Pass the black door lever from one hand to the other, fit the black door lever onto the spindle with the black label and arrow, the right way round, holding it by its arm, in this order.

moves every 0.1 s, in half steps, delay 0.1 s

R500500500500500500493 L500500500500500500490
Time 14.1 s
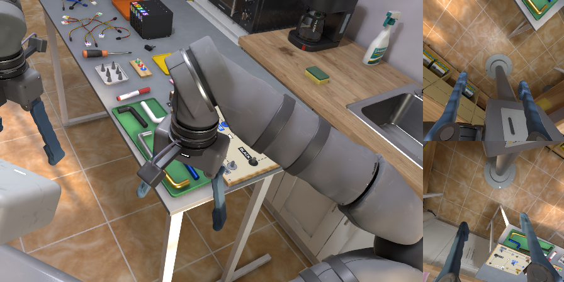C542 R505626343500600500407500537124e576588308 L431630373500600500593500463124e357593398

R502500506500506500500 L504506511500496500500
R506502515501514502486 L509514531501492497480
R511506530503530501500 L518528559503486497500
R516510547503546503493 L528540586504478494477
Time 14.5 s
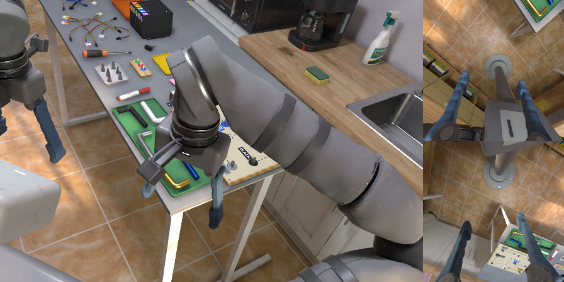C542 R506626344500600500408500540110e576588308 L432631374500600500594500465117e357593399

R520512559503560503500 L533550605504472494500
R524514568504568505493 L538556616503470492490
R525514572504570505500 L538558623505470492500
R527514571505572507493 L540558622505468492491
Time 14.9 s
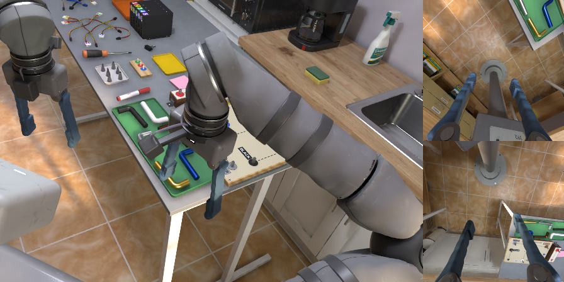C542 R509628354498600502427497569096e576591310 L438639392504600502598497480084e356598401

R528514573505572507500 L540558622505468492500
R528514573505572507493 L540558622505468492490
R526514574503572507500 L538558623507468491500
R526514574503574507493 L539558624507468489490e525546521
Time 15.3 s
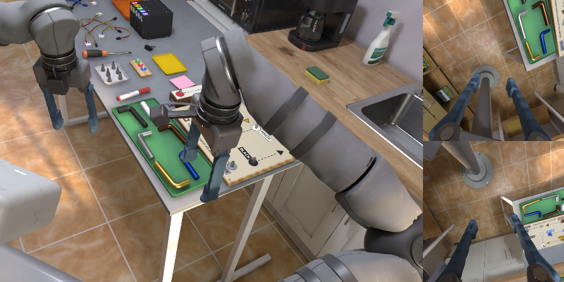C542 R513630365496600505456494590082e577594312 L443647410507600504600493495065e358605403

R526514574503574507500 L539558624505468490500e529548521
R525514572503572507493 L540558624505468490490
R525514572502572510500 L540560622505470490500
R525516572502572510493 L540560622505470490490
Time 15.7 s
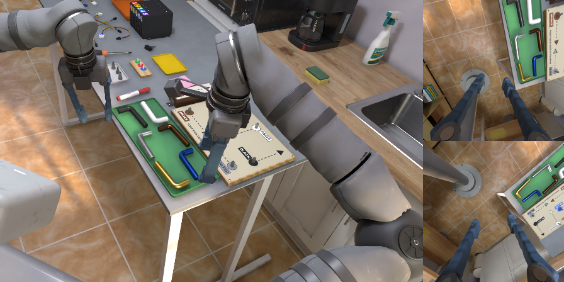C542 R517632378494599508502492600068e576597316 L450658432511599508598488515045e363612407

R526514574502572510500 L539562620504470488500
R526514574500572511493 L539566620504468488500
R528514573501572513500 L538568618502470489500
R528514573501572513496e490532531 L539572616502470489500
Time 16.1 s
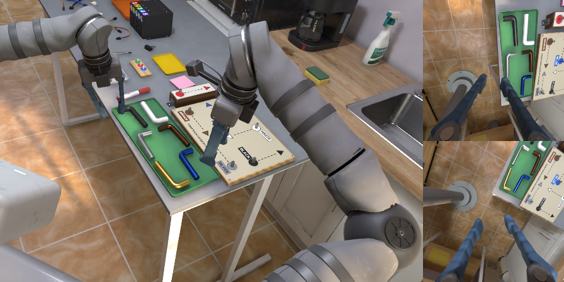C542 R521635390491599511542494590054e575600321 L456668452515598511593482532035e371618410

R528514573501572513500 L539574614502472489500
R526514574499572513500 L537578610502472489500
R525516572499572513500 L537580608502472489500
R525516572499572513500 L536582606502472489500
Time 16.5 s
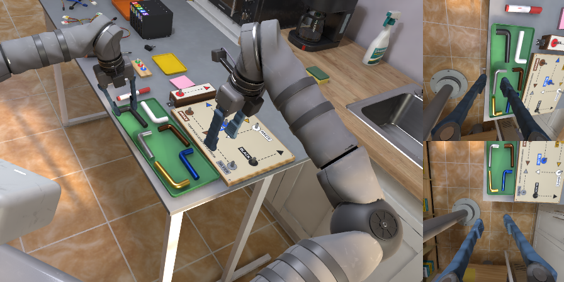C542 R525637401489598514572498570050e573605326 L462679468518597513587478544035e382626412

R525514572499572515500 L532576595503476490500
R526514574499572515500 L525564578503480492500
R525514572497570516500 L518544553504486494500
R524514570497568516500
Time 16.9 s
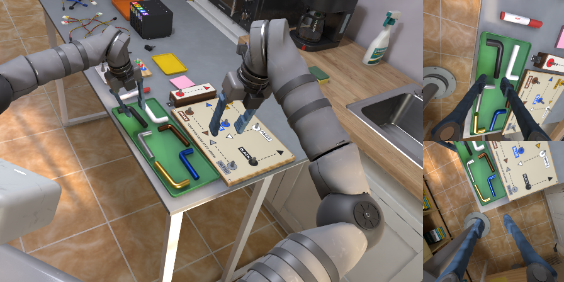C542 R530639414487598517595508530050e570609332 L467692485522596515578473557035e397632411

R521512561497558514500
R518508547498546511500 L503502503502498499500
R511506530498530507500 L503500501
hold
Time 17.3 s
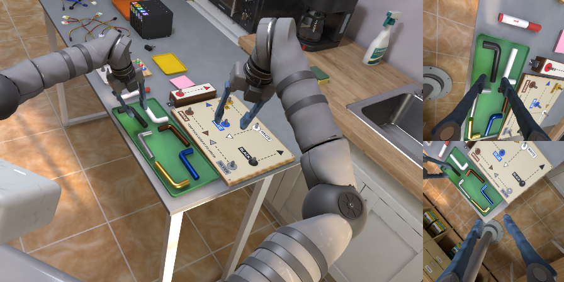C542 R533641424485597519599516499050e566611337 L468694487522596517576472558035e401634411

R503502507
R501500502502502499500
hold
hold
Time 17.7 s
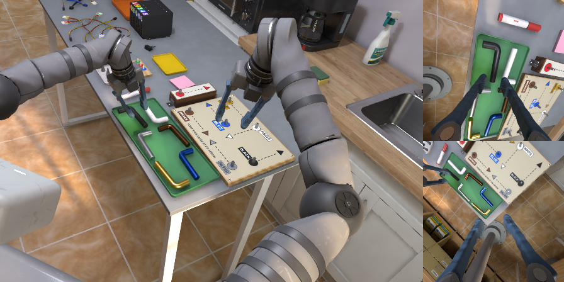C542 R534641425485597520598517494050e565611338 L468694487522596517576472558035e401634411

hold
L501504502500500500493
L506520504
L511538507
L514556510
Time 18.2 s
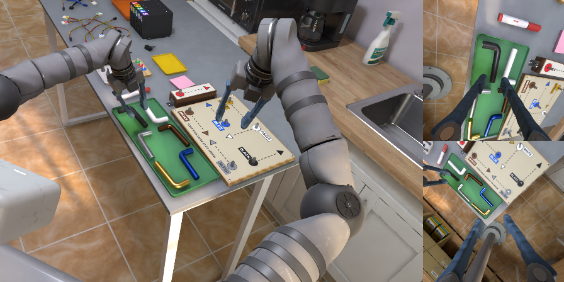C542 R534641425485597521598516494050e565612338 L468695488522596517576472558032e401634411

L515562511
L512558510
L512544508
L506528504
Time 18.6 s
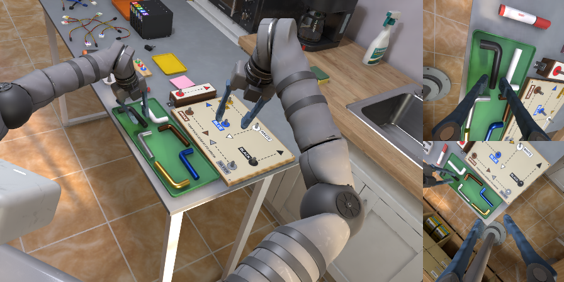C542 R534641425485597521598516494050e565612338 L470704489523596517576472558028e409638409

L503514503
hold
L501504502500500500489
hold
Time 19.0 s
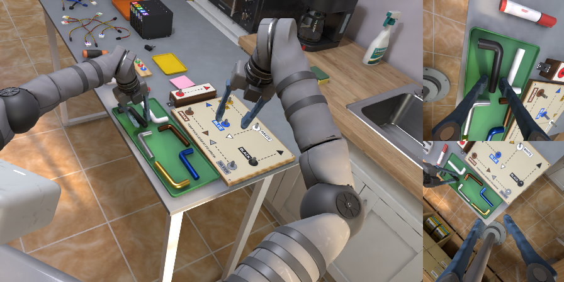C542 R534641425485597521598516494050e565612338 L471707490522596517576472558028e412640408

hold
hold
hold
hold
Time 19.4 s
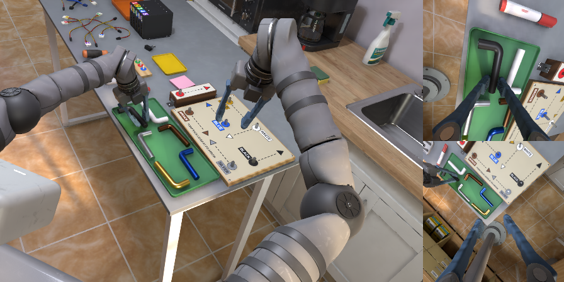C542 R534641425485597521598516494050e565612338 L471707490522596517576472558019e412639408

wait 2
L498500494500504500500
L496500489500508500500
L492500479500516500500
L489500470500522500500
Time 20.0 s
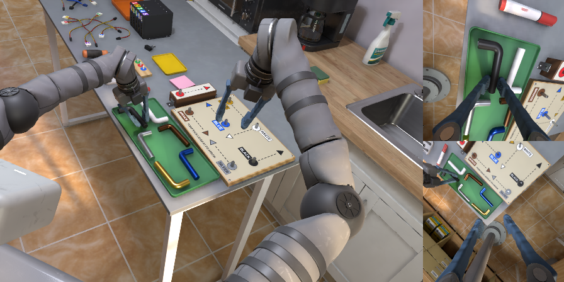C542 R534641425485597521598517494050e565612338 L471707489523596517577472557018e410640409

L488500464500526500500e438516511
L488500462500526500500
L490500467499522498500
L492500478499518498500
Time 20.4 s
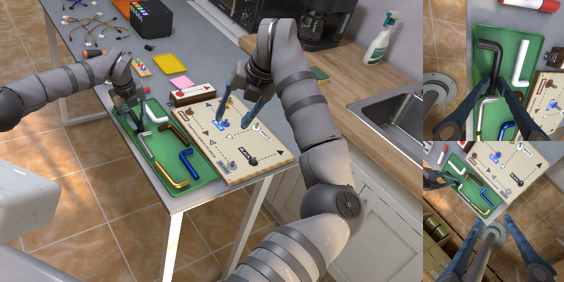C542 R534641425485597521598517494050e565612338 L469707484524596514584472546018e400642410

L495500487
L497500493498506501500
hold
hold
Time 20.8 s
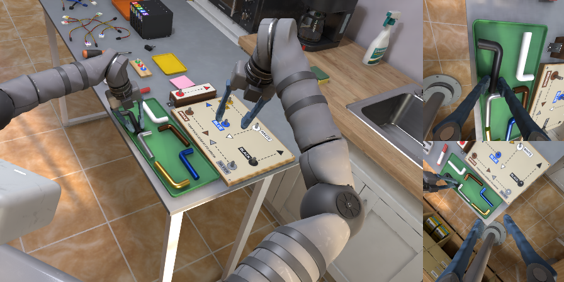C542 R534641425485597521598517494050e565612338 L468707481526596512587471540017e396643411

hold
L502500499500500500508
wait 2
L500500500
hold
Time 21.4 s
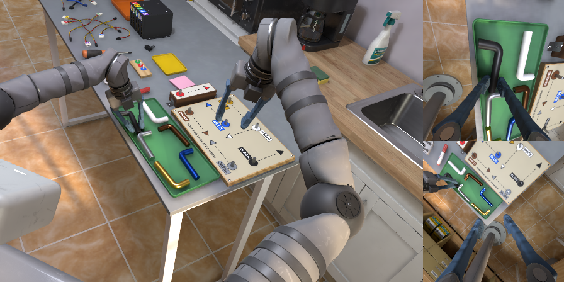C542 R534641425485597521598517494050e565612338 L468707481526596512588472539017e396642411

hold
hold
L500504500497500508500
L500506500493500515500
L503508501491500521500
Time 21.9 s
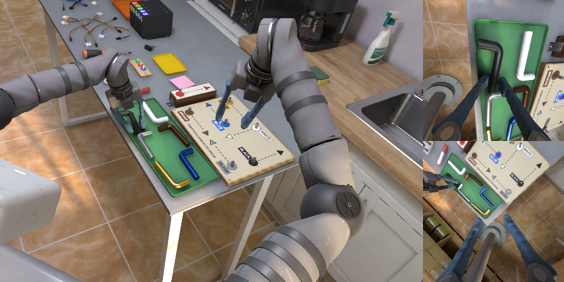C542 R534641425485597521598516494050e565612338 L468707481525596511588473539025e397642411

R501500502 L500508500491500521500
L500506500493500515500
hold
hold
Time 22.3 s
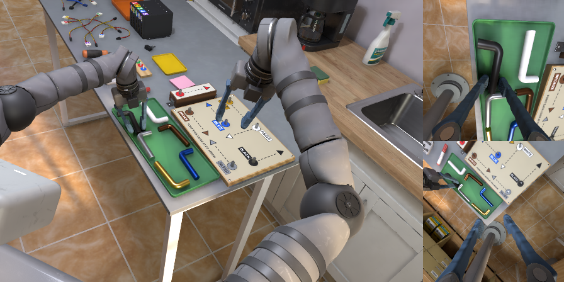C542 R534641425485597521598517494050e565611338 L469708481515599506590484540025e411639409

L500502500501498502475
hold
hold
L500502500500500500500
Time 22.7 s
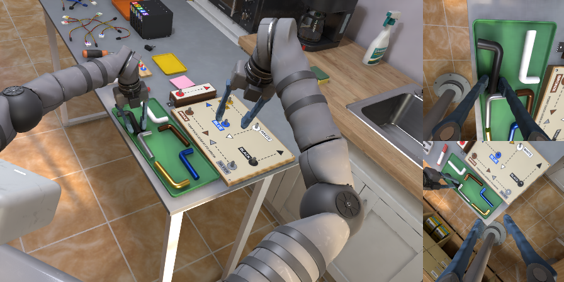C542 R534641425485597521598516494050e565611338 L469708481513599506590486541025e414638408

hold
hold
hold
hold
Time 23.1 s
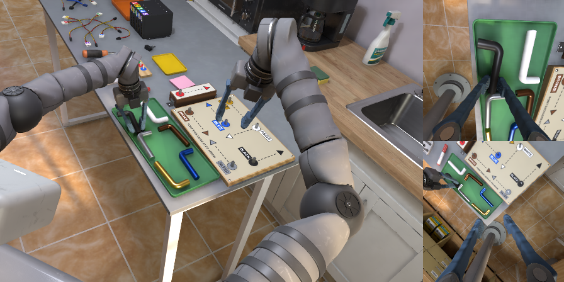C542 R534641425485597521598517494050e565612338 L469708481513599506590486541017e413638408

R495502504 L500478500
R490506508 L501454497499502498500
R483512517 L512418487502506493500
R475516524 L527398470503514484500
R467522532 L549400449505524474500
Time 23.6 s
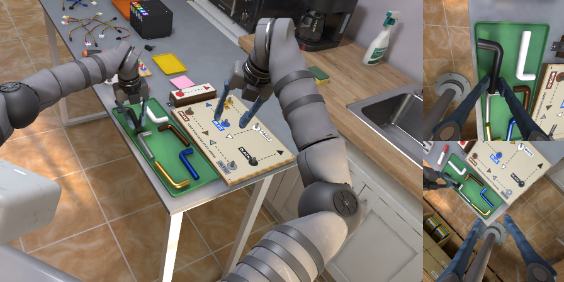C542 R532642426485597521598517494050e564612339 L469702480514599506590485540017e411635409

R461526538 L566414430509532462500
R458528542e461518538 L575436416513538456500
R457530544 L579450410516540451500
R455530545 L581458409518540451500e421564496
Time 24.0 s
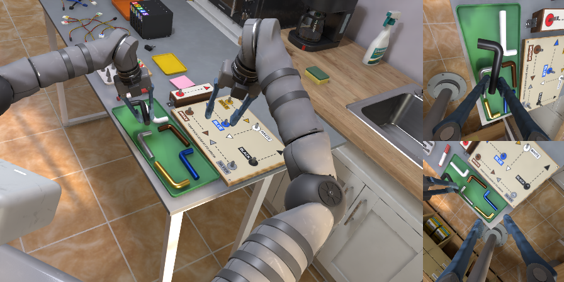C542 R527646432485597520598517494050e559614344 L478688471531595508591468525017e395634412

R455530545 L583462409520538452500e436572490
R455530545 L583462409525536452500
R457530544 L583462409527534451500
R462526540 L583462409528534451500
